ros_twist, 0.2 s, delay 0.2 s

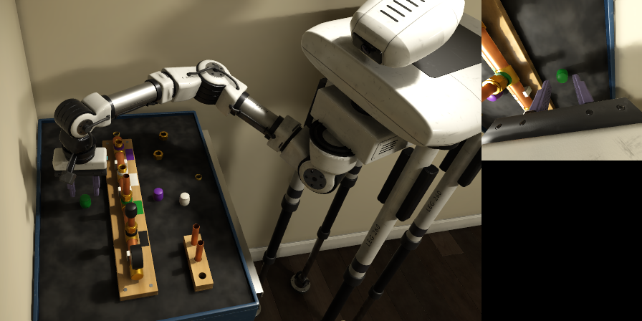R 762 -256 54, -1 0 -100, 92 -39 -1, 43. Base. Camera 975 502 923, -49 -54 -69, -82 55 15

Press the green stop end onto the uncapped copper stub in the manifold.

twist: {linear: {x: 0.004, y: -0.001, z: -0.044}, angular: {x: 0.00, y: 0.00, z: 0.00}}
gripper: {position: 0.043}
cmd_vel: {linear: {x: 0.000, y: 0.000}, angular: {z: 0.00}}
